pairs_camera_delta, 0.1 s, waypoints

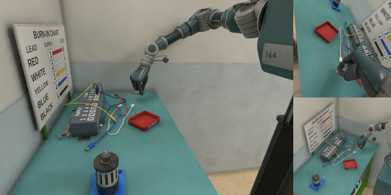R -28 -27 870, 0 86 51, -61 40 -68, 0, tips 10 40 123, 23 51 125, 6 45 63, -10 43 56, -22 41 51. Base. Camera 1194, 4 -92 -39

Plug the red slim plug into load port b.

position x=+60 y=+17 z=+8 rotation rx=-0.2 ry=-0.3 rz=-0.1 thumb thumb_x=+6 thumb_y=+15 thumb_z=-6 index index_x=-3 index_y=-15 index_z=-7 middle middle_x=+0 middle_y=+0 middle_z=+1 ring ring_x=+0 ring_y=+0 ring_z=+0 little little_x=+1 little_y=+0 little_z=+0 | base forward=+0 left=+0 turn_left=+0.0
